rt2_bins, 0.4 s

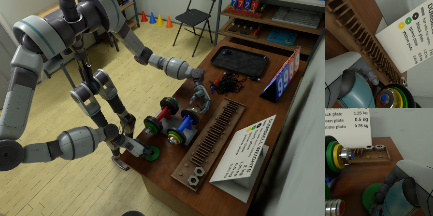R 497 -146 24, 17 51 -84, 95 -32 -1, 2, tips 27 41 152, 26 71 152, 9 55 80. L 611 226 87, 1 -100 -1, -84 -1 53, 42, tips 22 -15 153, 22 -101 155, 9 -54 93. Base. Camera 991 -549 1090, -42 50 -75, 82 56 -9

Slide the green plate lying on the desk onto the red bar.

0 135 126 128 111 134 105 255 128 128 128 128 128 128 128 128 128 128 128 128 128 128 128 164 128 128 128 128 128 128 128 128 128 128 128 128
